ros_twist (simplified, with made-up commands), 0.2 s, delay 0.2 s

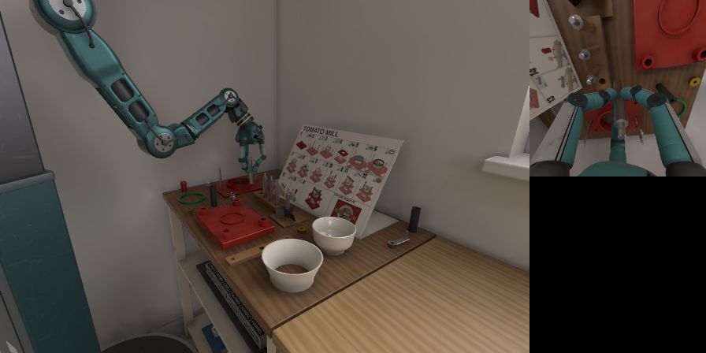R 488 -206 139, 0 0 -100, -38 93 0, 8, tips 0 -11 151, 12 7 152, -12 7 152. Base. Camera -310 -681 420, 84 44 -32, 46 -89 -1

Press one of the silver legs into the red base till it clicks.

twist: {linear: {x: -0.113, y: 0.024, z: -0.047}, angular: {x: 0.00, y: 0.00, z: 0.00}}
gripper: {position: 0.040}
thumb: {thumb_x: 0.000, thumb_y: 0.000, thumb_z: 0.000}
index: {index_x: 0.000, index_y: 0.000, index_z: 0.000}
middle: {middle_x: 0.000, middle_y: 0.000, middle_z: 0.000}
cmd_vel: {linear: {x: 0.000, y: 0.000}, angular: {z: 0.00}}
